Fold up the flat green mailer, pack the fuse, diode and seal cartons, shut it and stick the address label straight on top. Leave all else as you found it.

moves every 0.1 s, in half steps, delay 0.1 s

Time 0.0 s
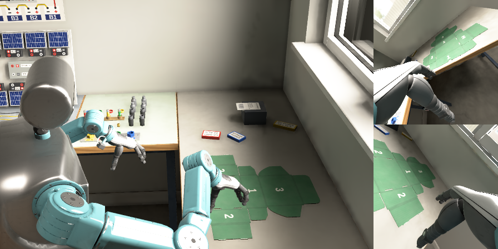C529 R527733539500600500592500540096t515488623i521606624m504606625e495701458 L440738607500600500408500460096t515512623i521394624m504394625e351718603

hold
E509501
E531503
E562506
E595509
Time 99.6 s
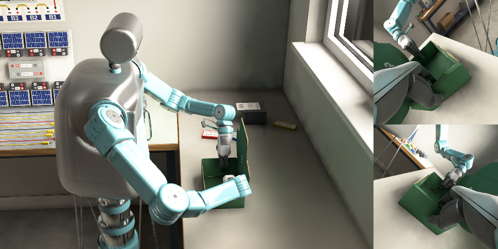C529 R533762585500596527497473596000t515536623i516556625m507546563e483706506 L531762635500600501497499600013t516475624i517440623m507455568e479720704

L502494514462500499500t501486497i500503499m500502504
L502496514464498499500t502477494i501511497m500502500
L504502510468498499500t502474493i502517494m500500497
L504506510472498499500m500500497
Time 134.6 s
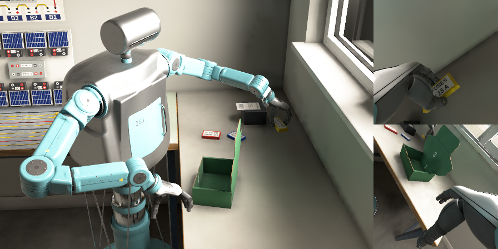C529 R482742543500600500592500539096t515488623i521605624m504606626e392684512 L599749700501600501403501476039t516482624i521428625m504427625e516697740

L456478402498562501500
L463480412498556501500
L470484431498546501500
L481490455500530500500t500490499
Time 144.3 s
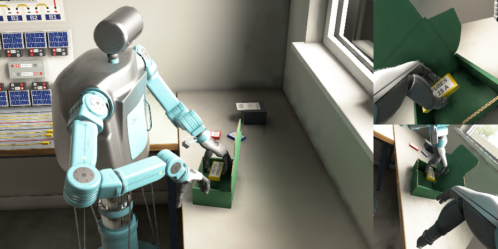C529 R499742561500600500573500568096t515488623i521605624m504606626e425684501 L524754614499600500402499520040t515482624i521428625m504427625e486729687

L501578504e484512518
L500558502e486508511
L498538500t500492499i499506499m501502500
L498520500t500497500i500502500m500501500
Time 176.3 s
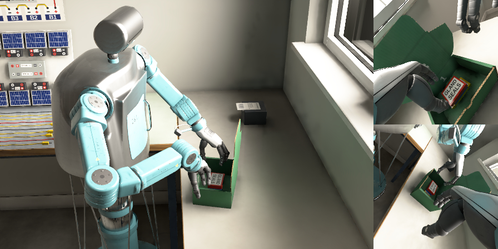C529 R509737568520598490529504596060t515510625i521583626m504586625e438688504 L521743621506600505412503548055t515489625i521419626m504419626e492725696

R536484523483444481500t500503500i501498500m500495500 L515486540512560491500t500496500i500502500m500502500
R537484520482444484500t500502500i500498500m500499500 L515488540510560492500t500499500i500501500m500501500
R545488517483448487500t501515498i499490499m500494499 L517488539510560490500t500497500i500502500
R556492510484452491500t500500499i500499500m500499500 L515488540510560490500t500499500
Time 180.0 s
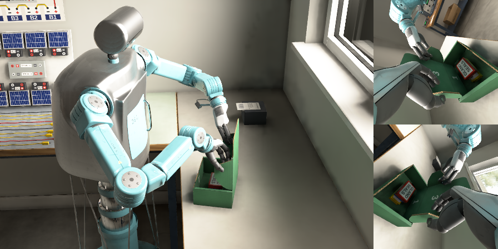C529 R528730590541591492538491592026t515528622i521566623m504572624e455698516 L537730636541591491502509600031t515476623i521431624m504427624e499702731

R497502515499498506500t501505499i500498500m500496500 L491502488t501494498i500501500m500501500
R499502513t501505499i500498500m500496500 L494500491503502503500i500499500
R500502508499496504500t500499501i500503501m500500501 L496500493503502503500t500501501i500497501m500499500
R501502506499496504500t501505498i500499500m500499500 L499500494501502504500t500496499i499500500m500500499
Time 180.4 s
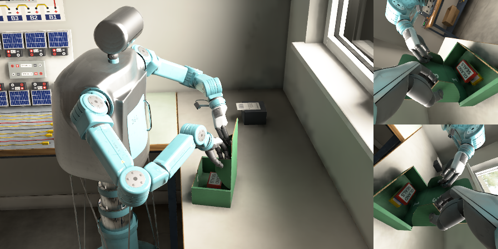C529 R527730593539592492537493593007t516540620i521558622m504565623e458699518 L535730633538592492503507600014t517464621i521438622m504431624e500703728

R501502504501498504500t501502499i500501500m500501500 L499502496501502504500t500496499i499500500m500500499
R500502502501498504500t501507497i500497499m500498499 L500502498501502504500t501494498i500502500
R500500498501498504500t501505498m500499500 L500500500501502504500t501496499i501500500m500500501
R498500498499498504500t501506497 L500500502503502503500t501495498i501501500
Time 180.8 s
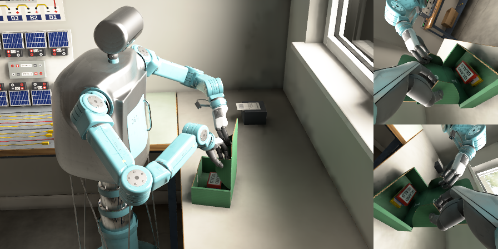C529 R527731593536593493535494593006t516540620i521558622m504565623e459698519 L535731633535593492505506600014t516464621i520438623m504431623e501702727

R498500498499498504500t501508497i500496499m500498500 L501500504503502503500t500497499i500499500
R499502496501498504500 L501502506501502504500t500496499i500501500
R499502494501500504500t502515495i499489497m500491498 L501500506t501494497i500502499m500501499
R499502494501500504500 L501500506501500504500t501484494i500512497m500511498
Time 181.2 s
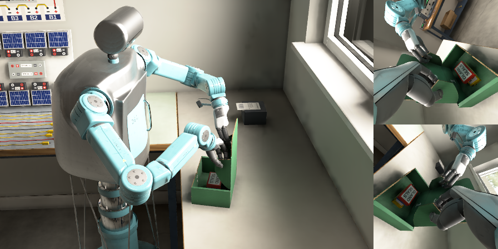C529 R526731593533594493534494594003t516542619i521557622m504563623e459698518 L535731634533594493506506600013t516462620i521438623m504431624e501702727

R499502496501500504500t502515494i499488496m500492499 L501502504i500512497m500512498
Rt502516493i500486495m500495499 L500500502500500502500t501487495i499510497m500511498
Rt502517493i500485495m500496500 Lt501486495i499511497m500507499
Rm500496499 Li499512496
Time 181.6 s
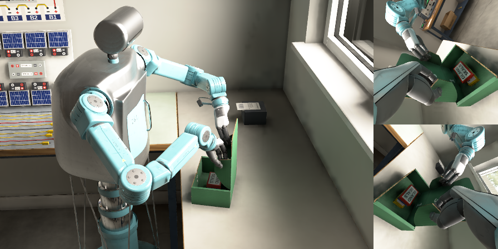C529 R526731592532595494535494594000t516543620i520556623m504555622e459697518 L535731635531595493506505600000t517457619i521443622m504442622e501701728

Rt502519492i500485494m501496499 Lt502485494m500504500
R500506498t503520491i500484493m501495498 L498504500500500498500t502483493i500514495m500505500
R488512501496500491500i500483493 L489510505497500488500t502482492i500515494
R477518505493500479500 L478516511497500478500m500505499
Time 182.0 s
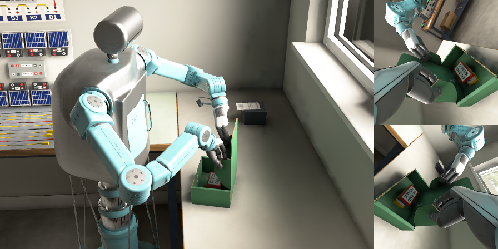C529 R526731592533594494535494594000t516543621i522555624m505554623e459697518 L534731635533594493506506600000t517457620i520444623m504446622e501701728

R471524507494500473500 L472522512496500474500t502480491i499516494m500505498
R471528509494500473500t501523489i494486493m500496499 L473524508494500473500
R473530508494500473500 L475524506494500473500m500506498
R475530508494500475500 L477526507496500472500
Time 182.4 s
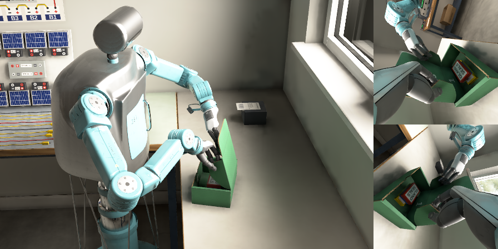C529 R520734593551586490534491594000t517542622i523554624m505554623e451701516 L529734636550586489507509599000t516457621i519445624m504446623e494705734

R477532505494500475500 L477528505496498474500
R477532505494500473500 L477530505494500473500t503478489i501517492m501507497
R478532501492498473500 L479530507496502472500
R480532500490496474500 L481532508498502472500
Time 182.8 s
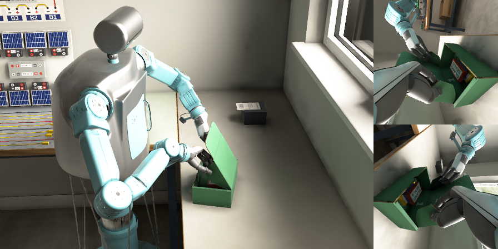C529 R515739594567573487531489594000t516543622i520555624m505554623e442709516 L524739638567573486509511599000t517458622i524446624m504447623e485710738

R483532498488496474500 L481534508500504471500t501477489i494514493m500505498
R483532498488496474500 L483534508500504471500
R485534497488496474500 L488536509500504473500t501475488
R487534497488496476500 L490534508503504475500
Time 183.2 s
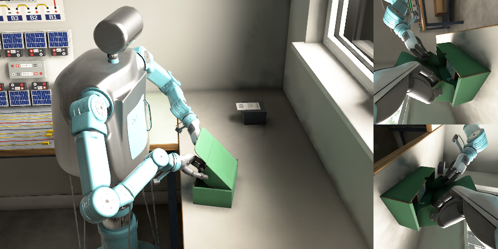C529 R512744594580558484526491596000t515543622i520555624m505555623e431715517 L521745639580557483514510599000t517458622i523446624m504446624e474715741

R491522498492498483500 L495522505502502483500t503477489i497516493m501507497
R498510498
Ri500484492m500494497 Lt503483493i499512495m501506498
L500502500500500500500t504482492m501506497
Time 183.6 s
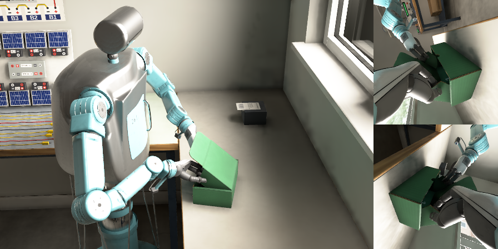C529 R511747593586548483524492597000t515543621i519555624m505555624e424718519 L520748640585549482516507598000t515458622i517446624m504445624e467718742

L500500500t505479490i503514494m501507496
Lt503486494i500509496m500505498
L500502500t500495499i499503499m500502500
Rt506521490 Lt499501500i498499500m500499500
Lt499501500i499499500m500499500
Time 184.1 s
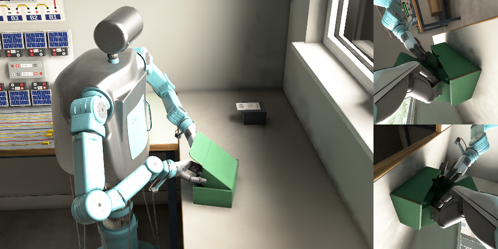C529 R511748594586549482524493597000t514543621i517554623m504555623e424718519 L520748640585549482516507598000t515459623i520445624m504445625e467718742

Lt500501500i499498500m500498500
Lt500502500i499497500m500497500
Lt501506500i499494500m500493500
Lt501512501i501491501m500491501
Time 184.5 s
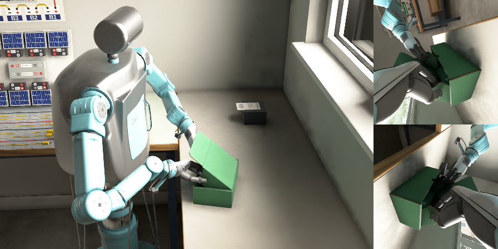C529 R511748594586549482524493597000t514542622i517554623m504555623e424718519 L520748640585549482516507598003t514461623i519443624m504443625e467718742

Lt501514501i502492501m500492501
Lt500509501
Lt500503501i502497500
Lm500499500
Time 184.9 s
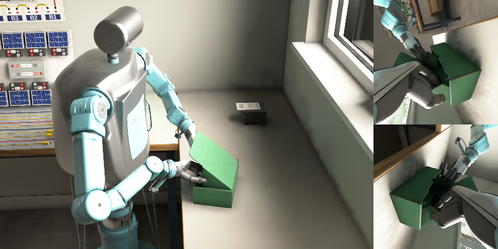C529 R511748593586549482524493597000t514542622i517554623m504555623e424718519 L520748640585549482516507598025t515474624i520434625m504434625e467718742

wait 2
L500500502
L497498503
L493496504
L482488504
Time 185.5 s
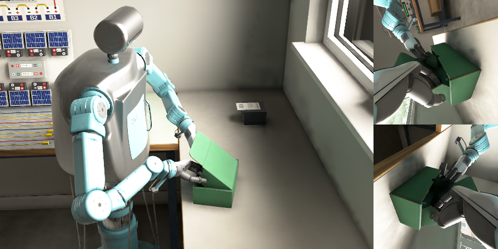C529 R511748593586549482524493597000t514542622i517554623m504555623e424718519 L520748640585549482516507598026t515474625i521433625m504433625e467718742

L471482507
L464480514
L468480523498502502500t500502500i500497500m500497500
L488492546493512514500t500507500i500493500m500493500
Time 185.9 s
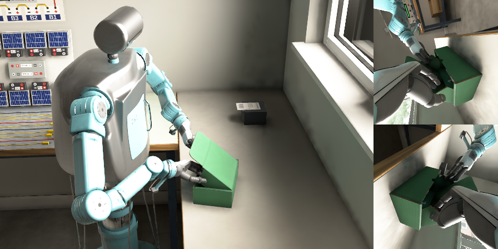C529 R511748593586549482524493597000t514542622i517554623m504555623e424718519 L514744642585549482516507598026t515474625i521433625m504433625e464717745

L510506563487522525500t500502500i500498500m500498500
L523506556489518531500t500506500i500494500m500494500
L529502537492510530500t500509500i500491500m500491500
L530502524496506528500t500515500i500485500m500485500
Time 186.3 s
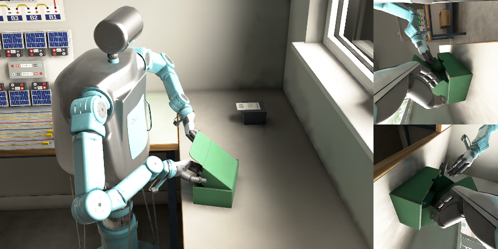C529 R511748594586549482524493597000t514542622i517554623m504555623e424718519 L514744653574560470525517595035t515478625i521428625m504428626e466699756

Rt506522489i503483492 L530502524497504525500t500518500i500483500m500483500
L535500517499500525500
L538498506502494526500
L540496497506492525500e547472483
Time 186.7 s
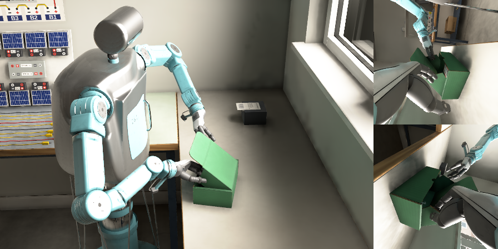C529 R511748593586549482524493597000t514542622i517554623m504555623e424718519 L521745657558574467523525594073t515497625i521409625m504409626e475686758

L538496494506494525500e545478480
L542496495507492529500e546476477
L554496494508488537500e555472469
L562494494509488541500e557476463
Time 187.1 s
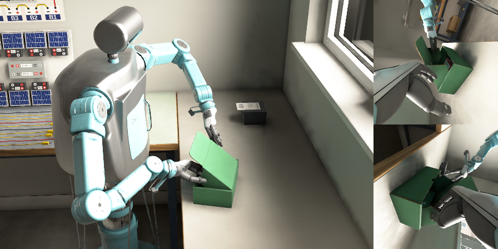C529 R511748593586549482524493597000t514542622i517554623m504555623e424718519 L528745657546584472513524596076t515499625i521408625m504408626e485681754

L558492493508490537500
L546494494507490531500
L528496496504494520500
hold
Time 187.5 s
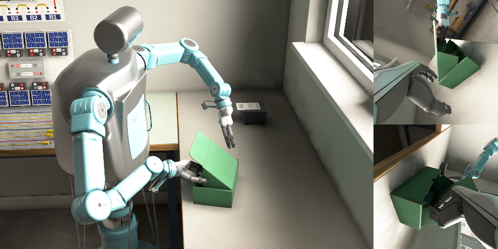C529 R511748593585549482524493597000t514542622i517554623m504555623e424718519 L540744656522596482499519598076t515499625i521408625m504408626e496678746

hold
hold
L516498488507492511500
L531496475515482523500
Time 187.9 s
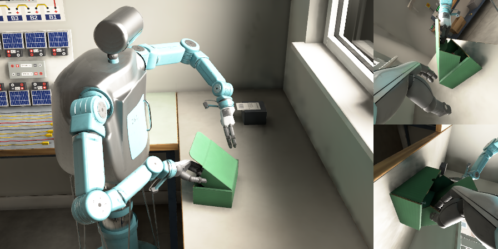C529 R511748593586549482524493597000t514542622i517554623m504555623e424718519 L540744656521596482498519598076t515499625i521408625m504408626e497678745

L526494451527474527500
L512492436537470527500
L503490423545464525500
L497492415549460526500e567458358
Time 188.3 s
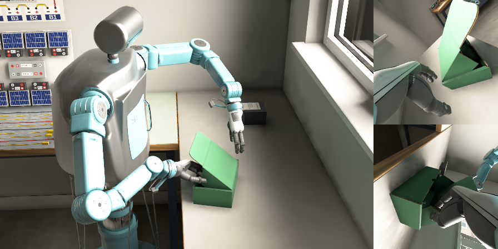C529 R511748593586549482524493597000t514542622i517554623m504555623e424718519 L544743646501600506477494597076t515499625i521408625m504408626e509673731

L494492409551460525500
L492494410551460525500
L485504415539468520500
L479520427523482509500
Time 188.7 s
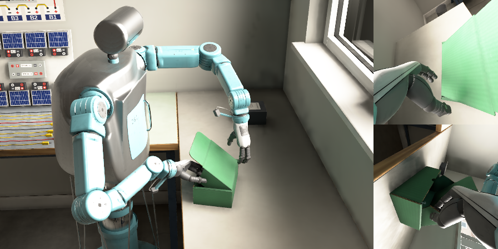C529 R511748593585549482524493597000t514542622i517554623m504555623e424718519 L542741628476589539456455577076t515499625i521408625m504408626e520667698

L480530455506492501500
Rt506520491m500494498 L484534485495498495500
Rt503509496i502492497m500497499 L489524498491500496500
Rt500499500i500501500m500501500 L496512501
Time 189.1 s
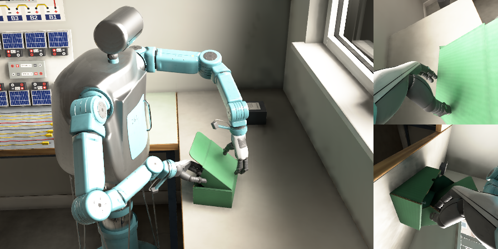C529 R511748593586549482524493597000t514542622i517554623m504555623e424718519 L538746620473587541452450572076t515499625i521408625m504408626e520670684

Le500494500
Rt500499500i499502500m500502500 L498506502500502500500i500498500
Rt500499500i499502500m500502500 Lt501498500i501497500
Rt500497500i499504500m500504500 Li501496500
